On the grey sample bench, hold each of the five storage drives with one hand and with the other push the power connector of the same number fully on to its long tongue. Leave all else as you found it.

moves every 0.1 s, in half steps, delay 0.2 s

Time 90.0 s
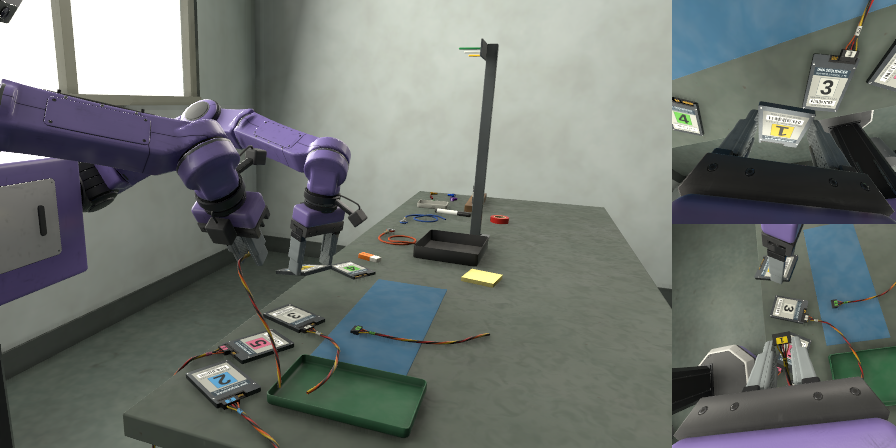C514 R468563448520581556595499467023e381506385 L489581494485598514431500427069e430516535

L495478489500454500500
L495480489502452500500
L497480492502452502500
L495480489501452504500
L495480489501454504500e497494490
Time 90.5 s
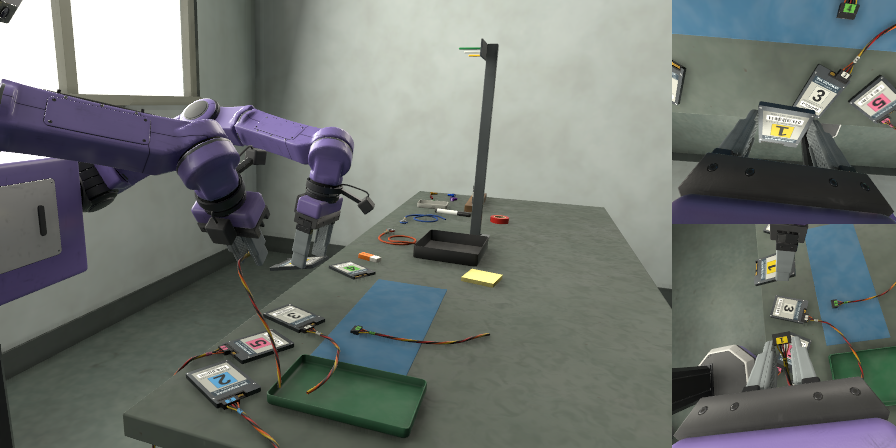C514 R468563448520581556595499467023e381506385 L488577492481598508461500408069e430515534

L495478489501452504500
L495478489501452506500
L495478489501452508500
L495482491500454512500
L497482490498454514500
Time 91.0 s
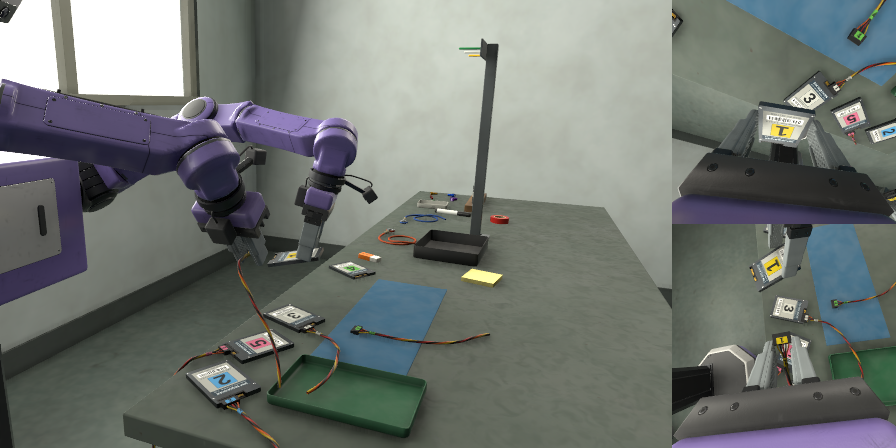C514 R468563448520581556595499467023e381506385 L487572489475597501495500400069e429515533

L495482489498456514500
L495480489498456514500
L493480489496456514500
L495480489496454514500
L496480487494454511500
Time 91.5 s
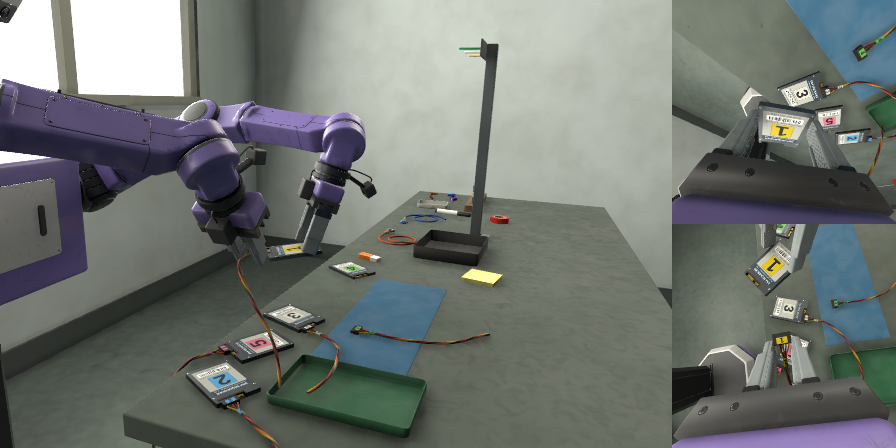C514 R468563448520581556595499467023e381506385 L487568487467594491528500404069e430516532

L496482487494454511500
L494480487495454509500
L494482487497454506500
L494480487497452504500
L494482485498452502500
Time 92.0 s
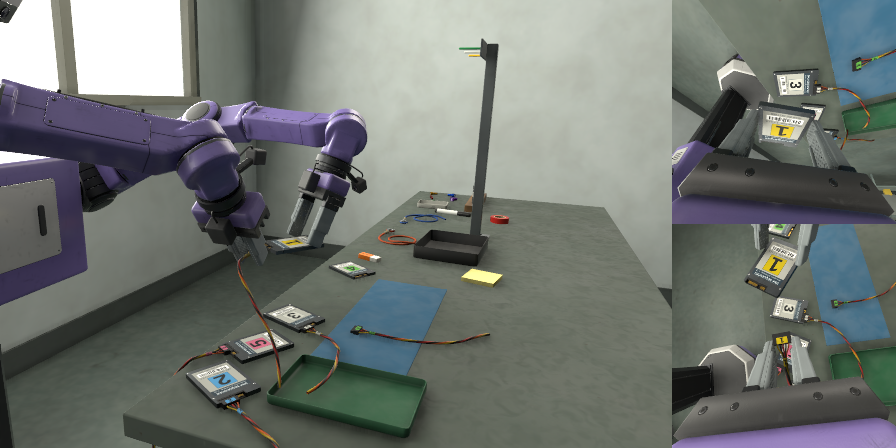C514 R468563448520581556595500467023e381506385 L486565485466591476558500419069e430516537

R501500506 L494482485498452500500
R504500515 L494484485500452500500
R508500527 L494486483500452500500
R513498540 L492486483500452500500
R514498542 L492488483500456500500
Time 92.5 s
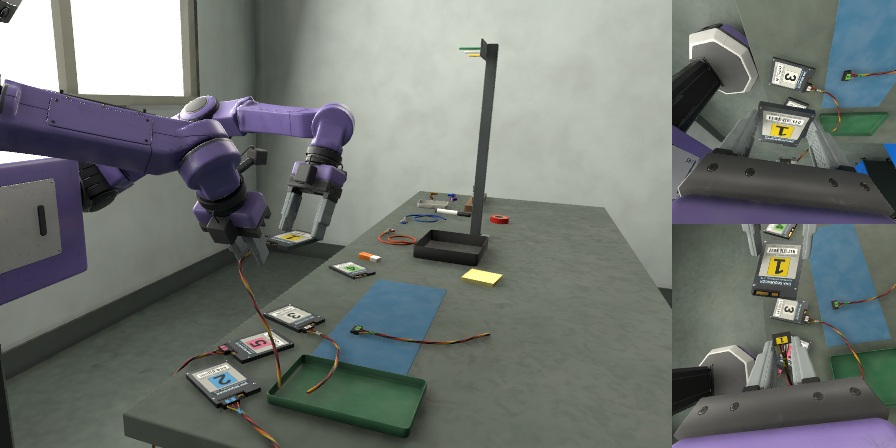C514 R469563450520581556595500467023e382506387 L484561481476591465583500444069e426513545

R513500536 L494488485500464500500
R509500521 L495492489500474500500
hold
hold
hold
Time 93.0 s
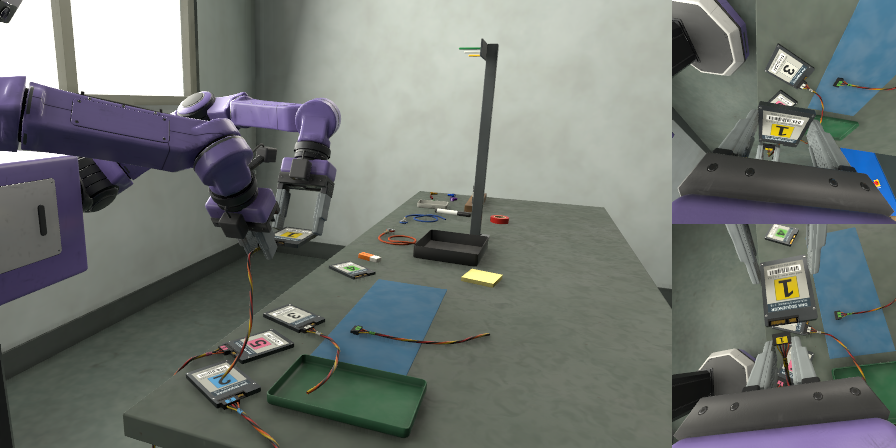C514 R471563456520581556595500467023e384507392 L483559479486591461594500466069e424511550

hold
hold
hold
hold
hold
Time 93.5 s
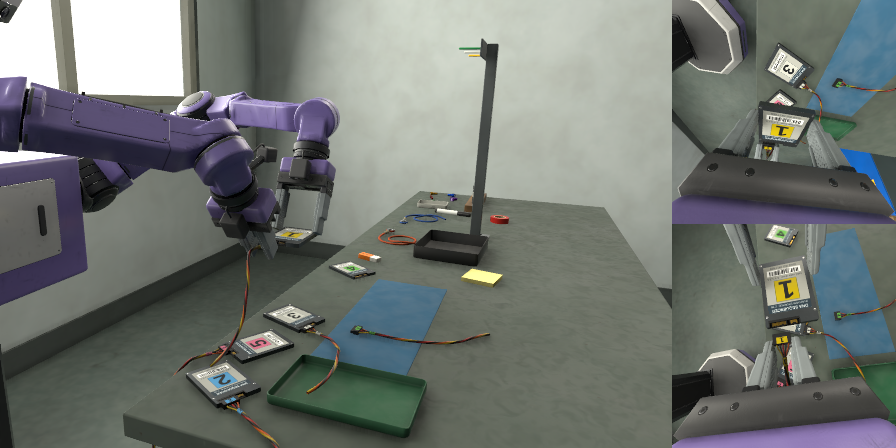C514 R471563456520581556595499467023e384507392 L483559479486591460594500467069e424511550

hold
hold
hold
hold
R500500502506500499500
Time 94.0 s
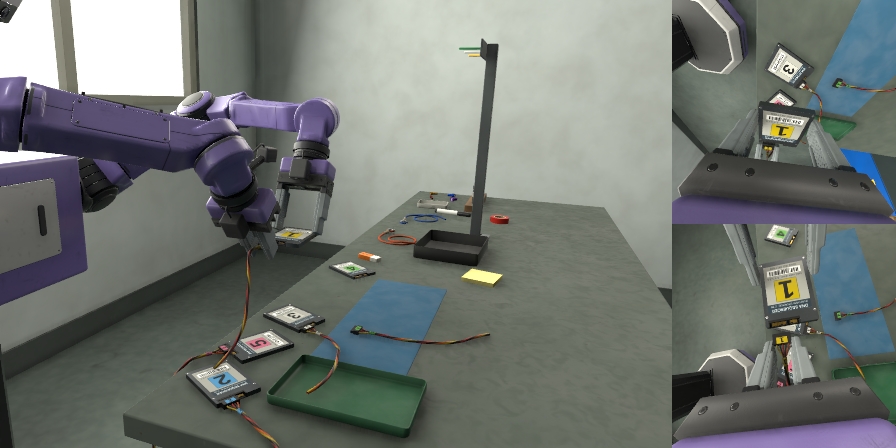C514 R471563456520581556595499467023e384507392 L483559479486591460594500467069e424511550

R499500504515502496500
R499500504521502495500
R499500504521502493500
R500500502515500494500
R500500502508500497500
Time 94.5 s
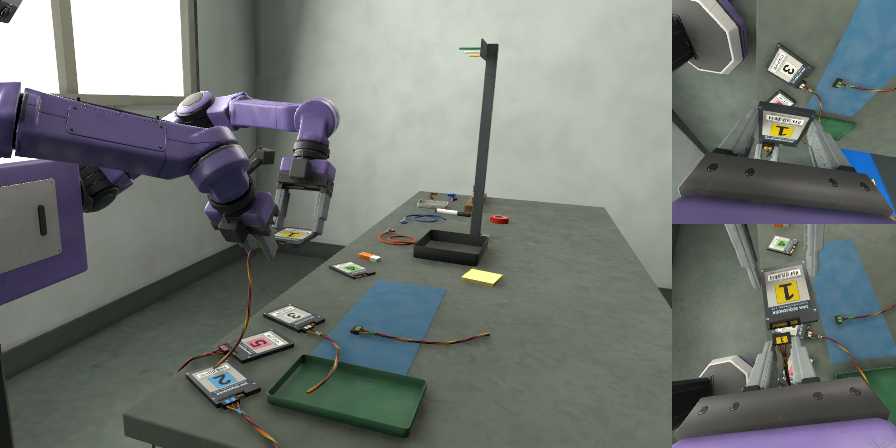C514 R471563457522574563594500466023e384508387 L483559478486591460594500467069e424511550

hold
hold
hold
R499500504
R501500506502500498500
R503500508
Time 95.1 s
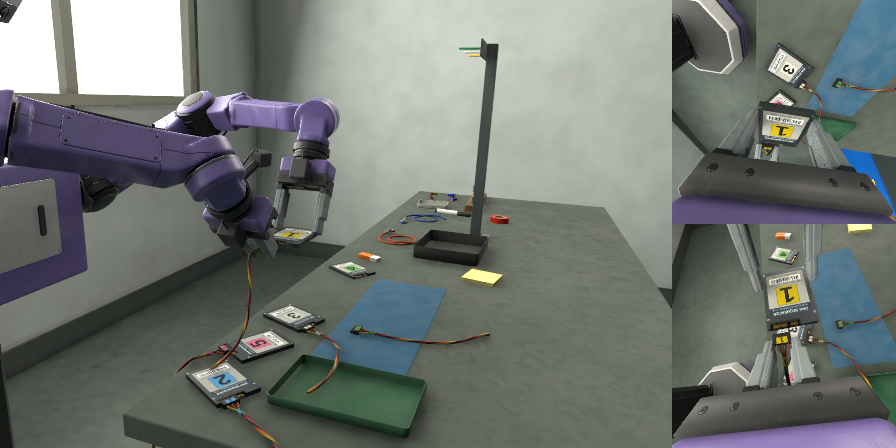C514 R471563457523572566594500466023e384509386 L483559478486591460594500467069e424511550

R503500506
R503498506
R501498508
R503498510
R503500510
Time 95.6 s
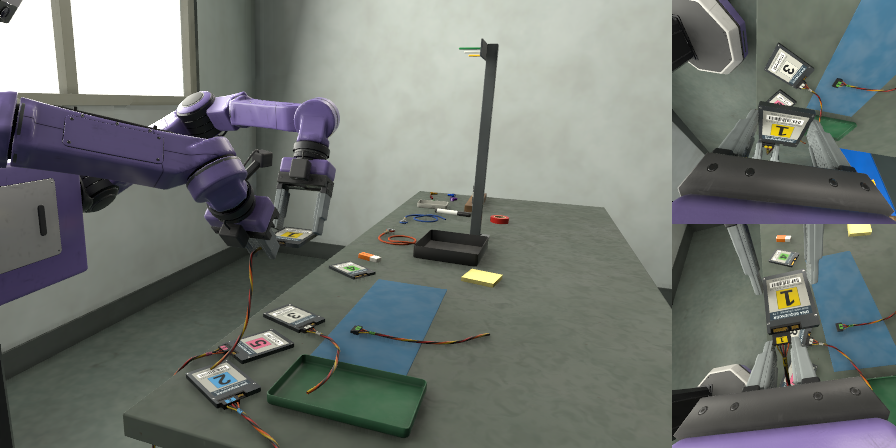C514 R472563459524571566594500466023e384510386 L483559479486591460594500466069e424511550

R504500515
R506500517
R505498521
R505498523
R505498523
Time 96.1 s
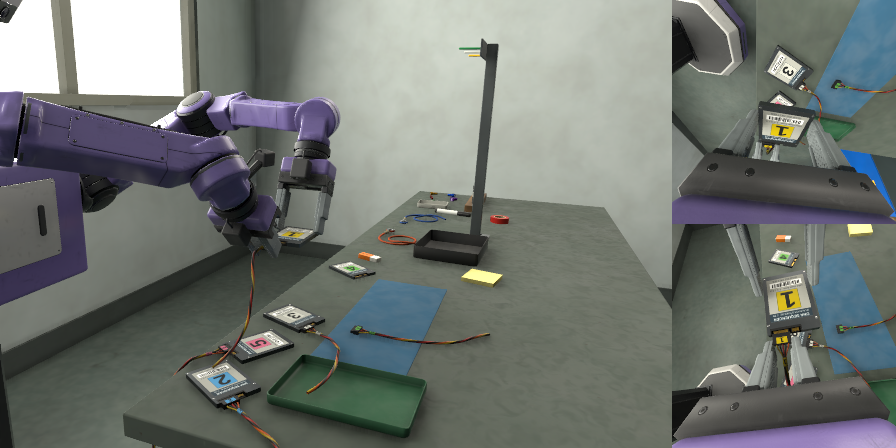C514 R473563461524571566594500466023e385510388 L484559479486591461594500466069e423511550

R505498523
hold
R504498517502498500500
hold
hold
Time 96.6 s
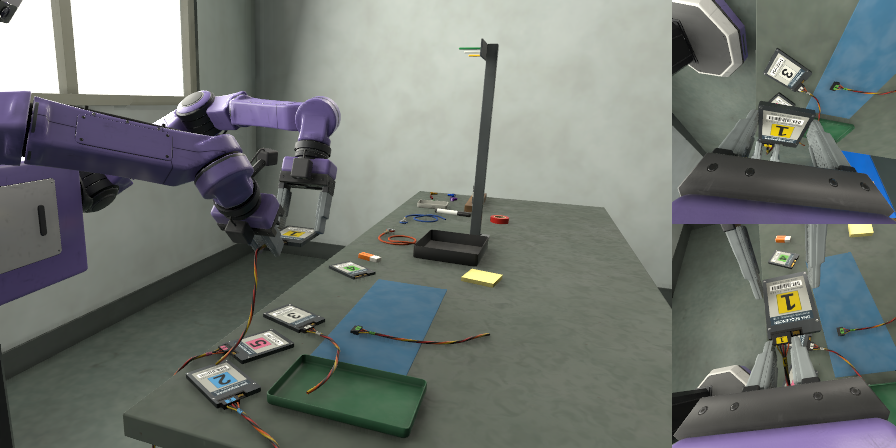C514 R473563462524572565594500466023e386510390 L484559480487592462594500467069e423511550

hold
R497500506
R494500497
R493500491
R493500489
hold
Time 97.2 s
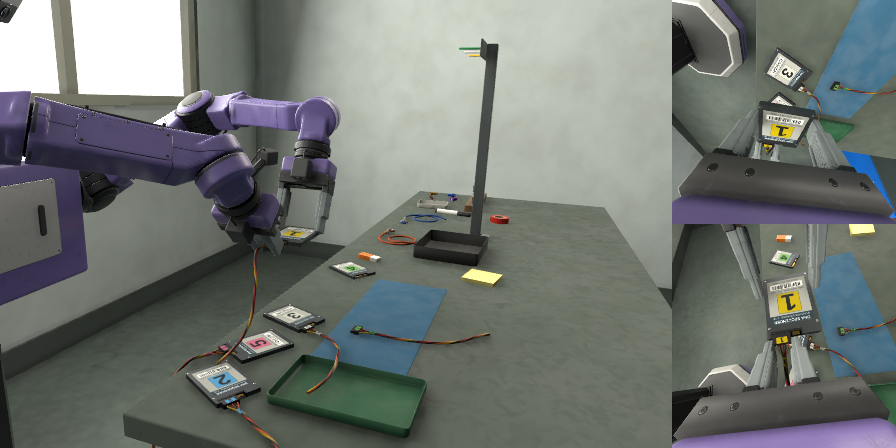C514 R473563462523572566594500467023e386510389 L484559480487591462594500467069e423511550

L498500498
hold
hold
R500500498500500500537
hold
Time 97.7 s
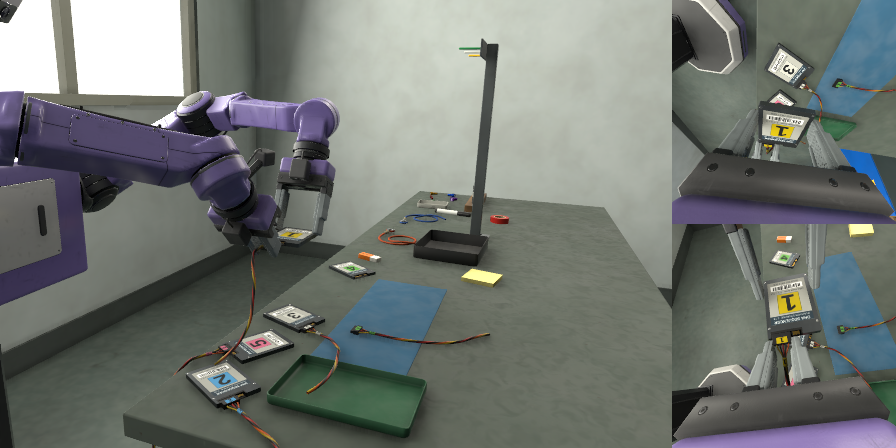C514 R472563461523571566594500467023e385510388 L483559478486591461594500467069e424511550

hold
hold
R498492498e499504492 L503506508500502500500
R497480494e495498491 L511516524500508500500
R494460487 L520536543500516500500
R493440479 L528556562500526500500
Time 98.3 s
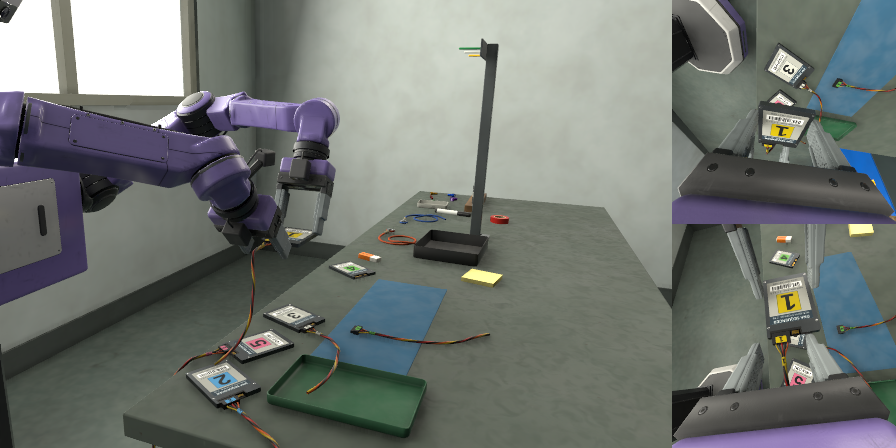C514 R472562460523571566594500467060e385510387 L484560479486591461594500466069e424512551

R493432477 L532572573500530500500
R493440479 L532582575500532500500
R496460487 L533586571500532498500
R497478494 L531590569500534498500
L529592567500534498500
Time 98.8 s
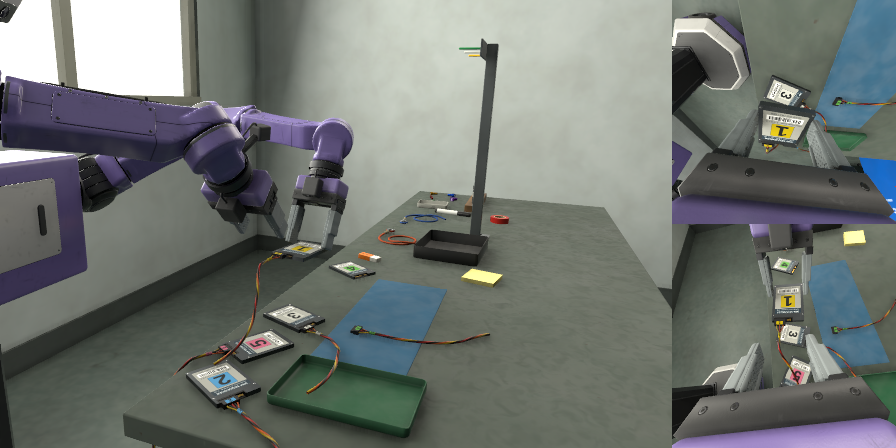C514 R471551456524571566594500467060e381506386 L490573492478591464586500449069e428520551

L529594565502534498500
L525588556502530498500
L520580545502524498500
L512562530500516500500
L506544517
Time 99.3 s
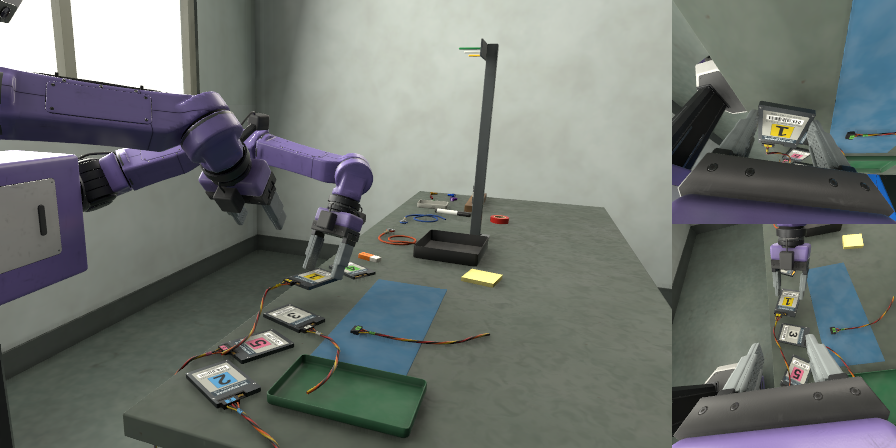C514 R471549456523571566594500467060e381505386 L495590505472591470572500431069e432528548

L503524506
hold
hold
L500500500
hold
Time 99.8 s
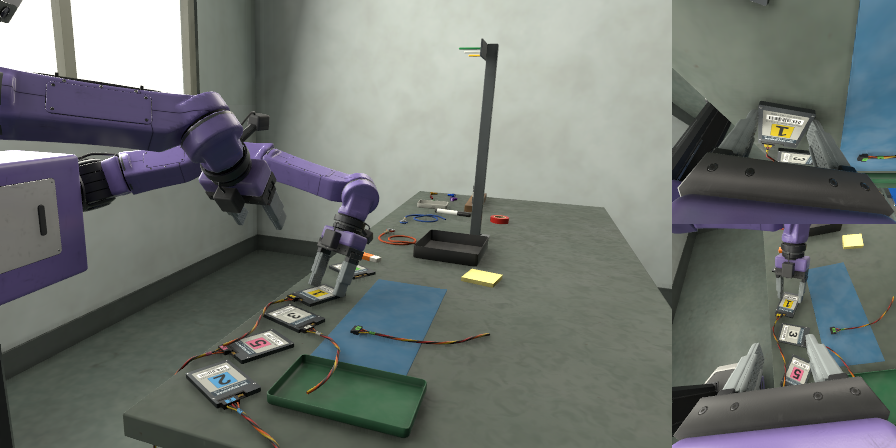C514 R471549456523571566594500467060e381505386 L497600509470591472567500426069e434534546

hold
R500500500500500500487 L498500500500500500511
hold
hold
hold
R497496495498498500500 L500492500
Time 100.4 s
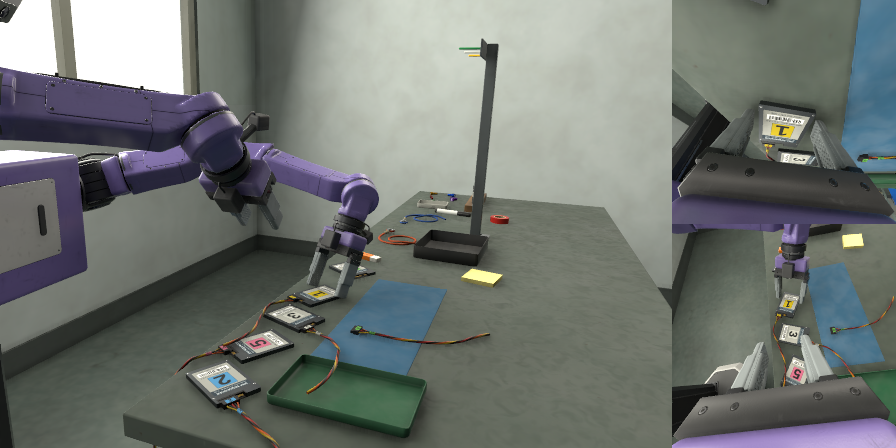C514 R471549456523571566594500467047e381505386 L497600509470591472567500426080e434534546

R494486487494494501500 L502480500
R488484472488488502500 L503466496503504496500
R483490459483484506500 L503458490507508491500
R480504455481482505500 L505462480512516486500
R483516461483484506500 L508470469517524478500
R489520474485486504500 L509480461520528474500
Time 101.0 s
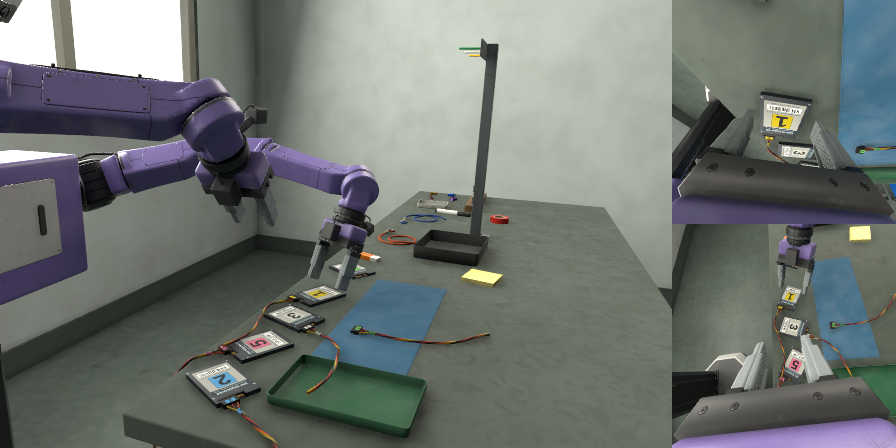C514 R468547450517577562597500474047e381505386 L497594508473593476564499423080e433530546

R494516487 L510484459520530470500e492458473
L510486459520532469500e489458476
L510486459519532466500
L510488457517532466500
L510490457515532466500
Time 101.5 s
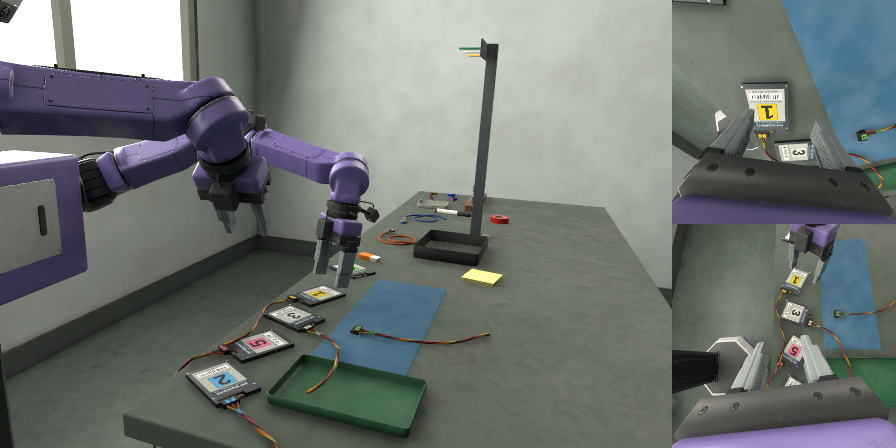C514 R467550447511581558598500481047e381505387 L500590499489599494546500411080e432522540

L510492455513532463500
L510492455511530463500
L510492455509530463500
L510494457509530463500
L510496457507532465500
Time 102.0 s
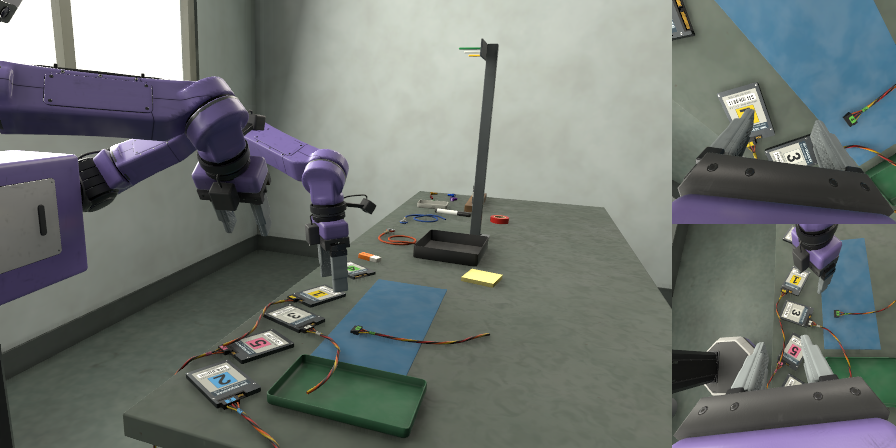C514 R467550447511581557598500480047e381505387 L502588490516599503524500403080e429516539

L510498457505532464500
L510498455503532464500
L510500455501532462500
L510500455499532462500
L510502457497532461500
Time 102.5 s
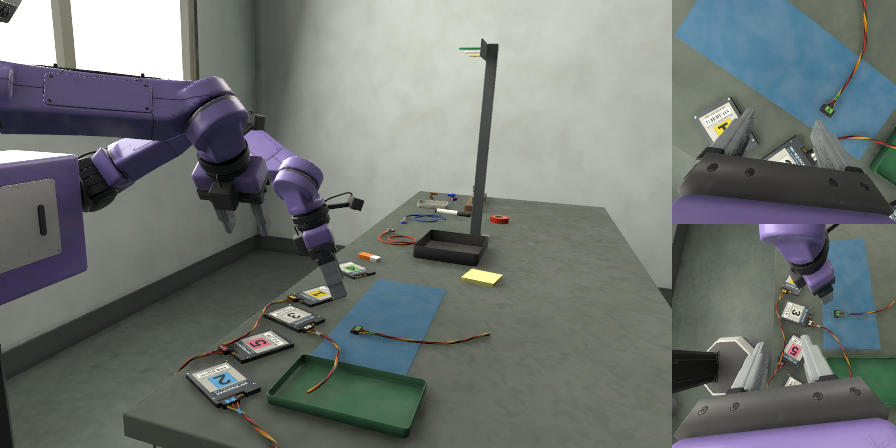C514 R467550447511581557598500480047e381505387 L504588481542591501501500400080e427512539

L510502457495532463500
L510504459493532463500
L510506457493532463500
L510508457491530462500
L508508459490528466500
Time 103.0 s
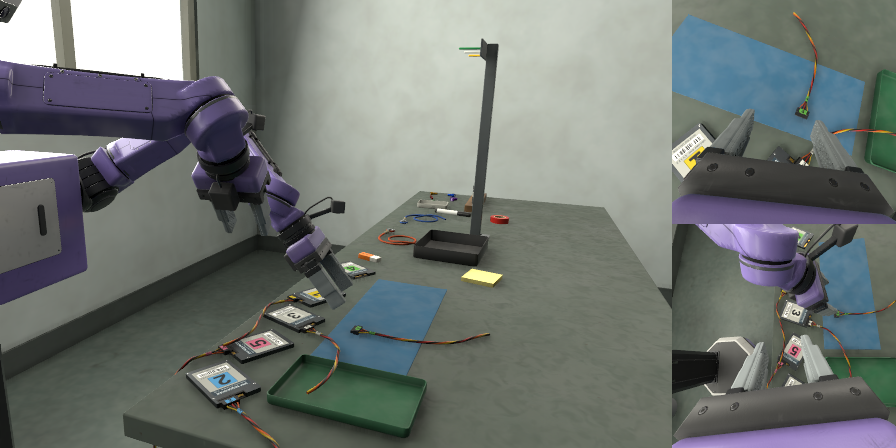C514 R467550447511581557598500480047e381505387 L506588471564576486478500402080e426512541

L507508467490524472500
L503506476493518481500
hold
L501500496
hold
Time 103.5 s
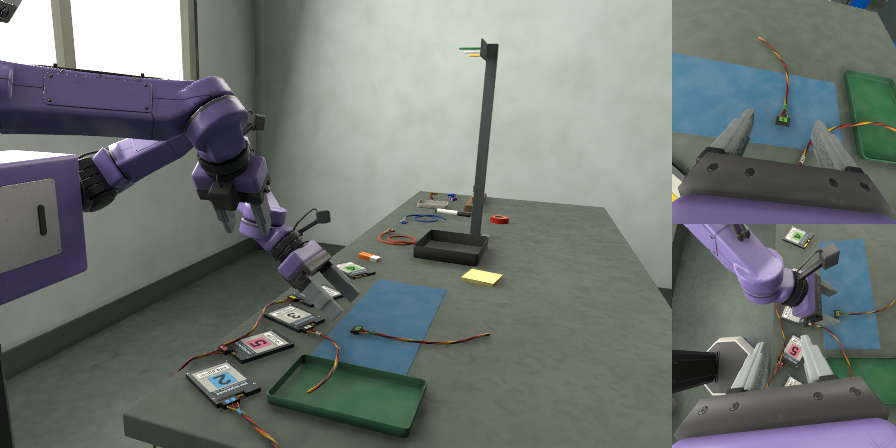C514 R467550447511581557598500480047e381505387 L507590465573562471463500407080e428515542

hold
L508512497500502500460
L515524494500502500460
L521536491500500500475
L523540491
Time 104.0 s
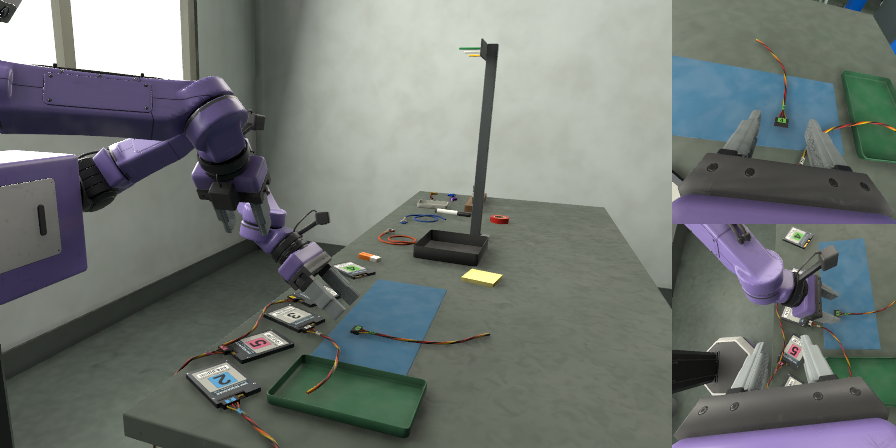C514 R467550447512581557598500480047e381505387 L508592464573562470462500408039e429517542

L519534493
L513526494
L506512497
hold
hold
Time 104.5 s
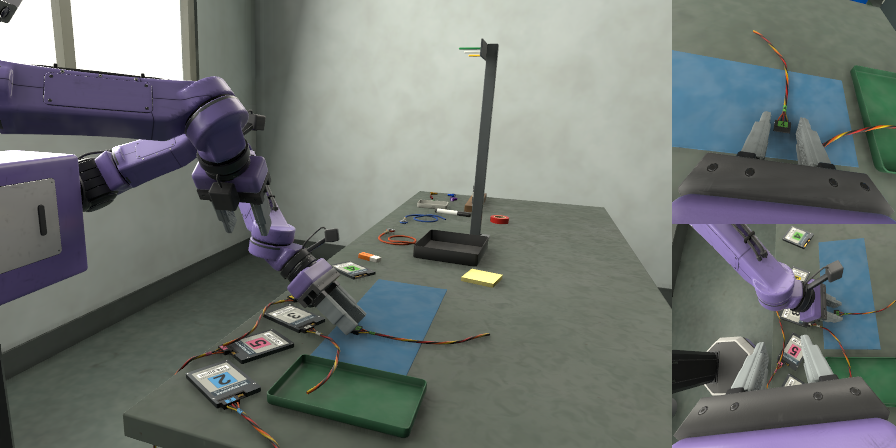C514 R467550447511581557598500480047e381505387 L512598463573562470462500407037e432521539

hold
R500500500500500500503 L500500500500500500462
hold
hold
hold
R505500507 L500494500500502500500
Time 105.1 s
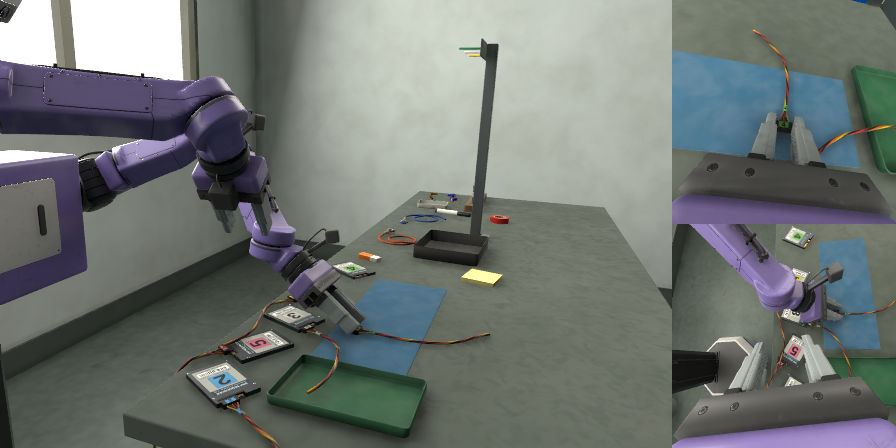C514 R467550447511581557598500480050e381505387 L512598463573562470462500407023e432521539

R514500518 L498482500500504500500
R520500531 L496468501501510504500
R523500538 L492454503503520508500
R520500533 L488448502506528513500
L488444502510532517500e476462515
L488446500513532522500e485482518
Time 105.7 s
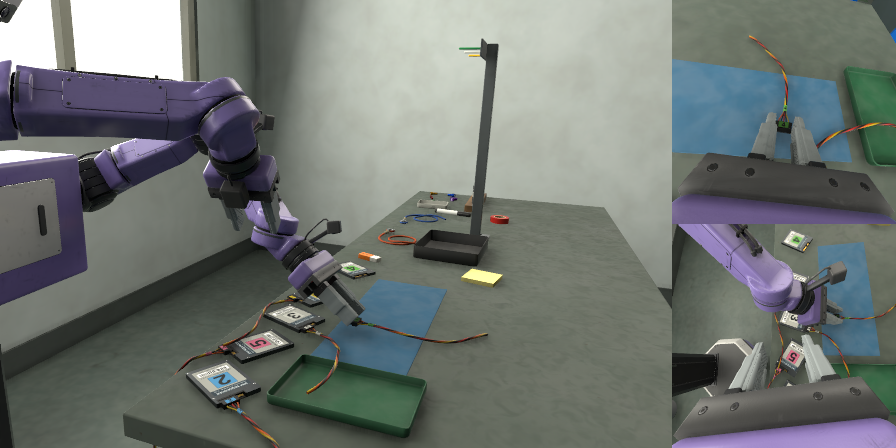C514 R471550452511581557598500481050e385507392 L511592463567565465453500411023e429516541

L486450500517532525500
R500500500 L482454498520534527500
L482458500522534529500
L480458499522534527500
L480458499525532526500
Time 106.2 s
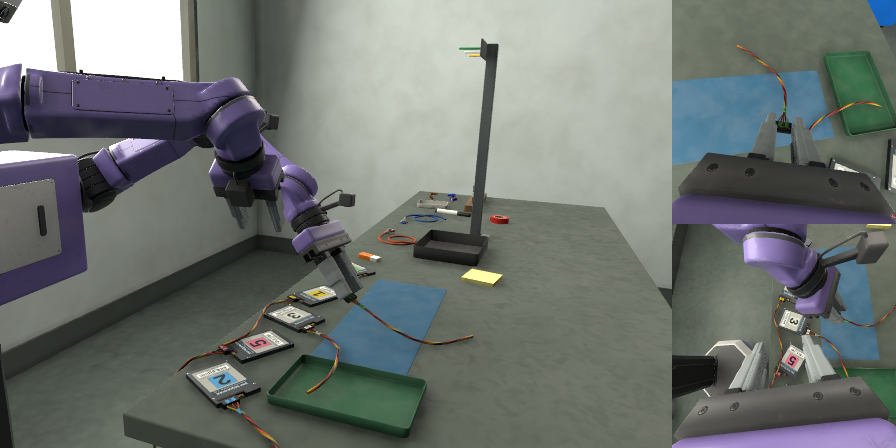C514 R471550453511581557598500480050e386508393 L508581464546579461435501424023e428516544

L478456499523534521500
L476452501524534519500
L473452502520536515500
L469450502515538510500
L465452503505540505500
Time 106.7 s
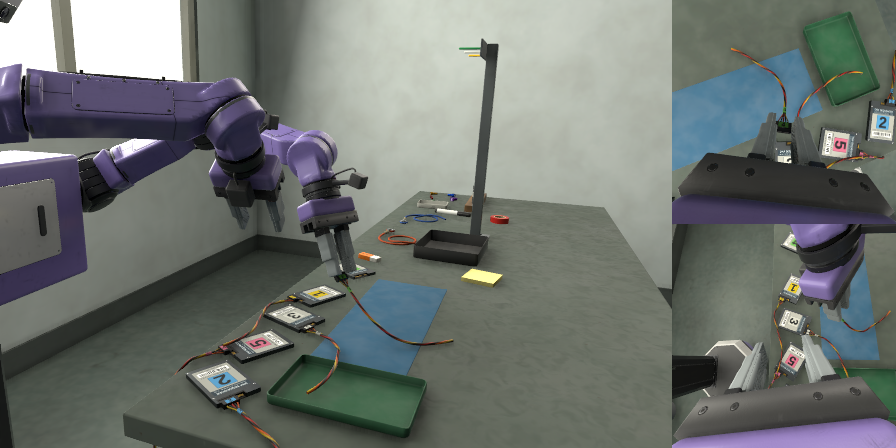C514 R471550453511581557598500480050e386508393 L504572464524591467418500443023e429515538

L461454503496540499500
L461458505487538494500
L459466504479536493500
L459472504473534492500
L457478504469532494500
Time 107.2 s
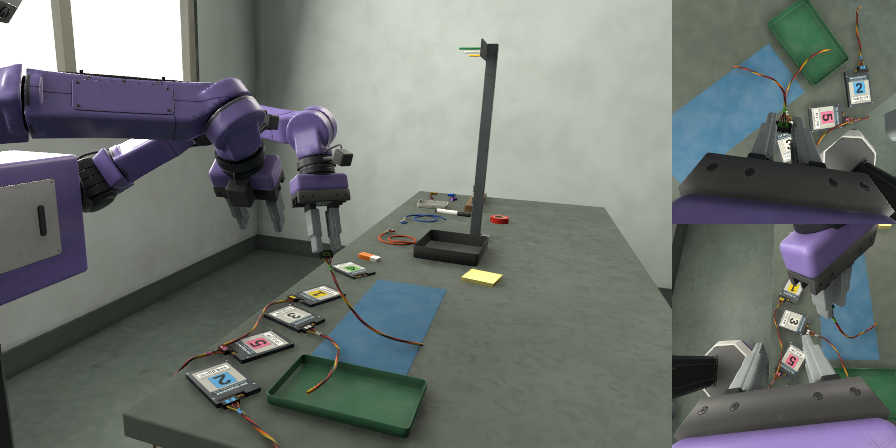C514 R471550453511581558598500480050e386508393 L496563464514590459405501468023e427514544

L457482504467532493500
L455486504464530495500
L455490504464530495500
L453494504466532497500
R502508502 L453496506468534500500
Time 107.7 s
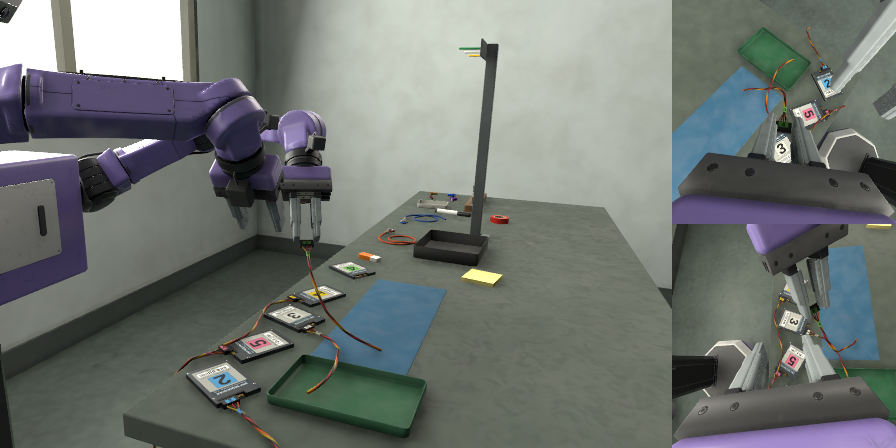C514 R471550453511581558598500480050e386508393 L487559465507577436400500490023e424521560

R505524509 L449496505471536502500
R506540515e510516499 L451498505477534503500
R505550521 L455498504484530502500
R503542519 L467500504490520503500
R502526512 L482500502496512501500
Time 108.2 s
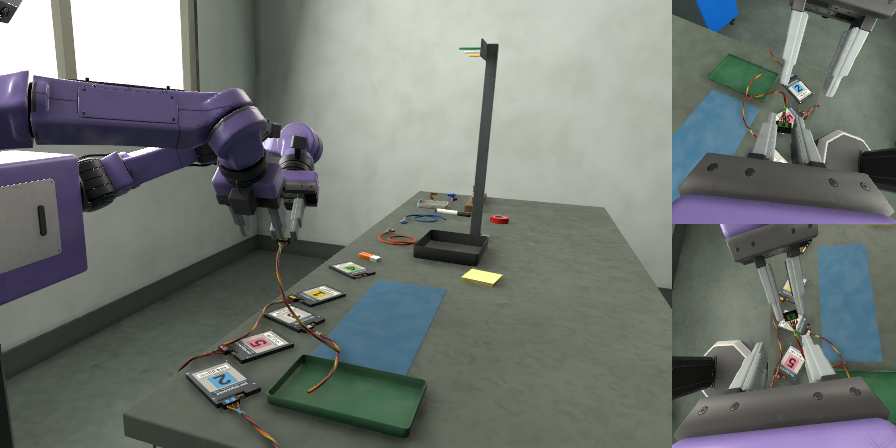C514 R472555455511581557598500480050e387510394 L477558466489563423401501514023e423529568

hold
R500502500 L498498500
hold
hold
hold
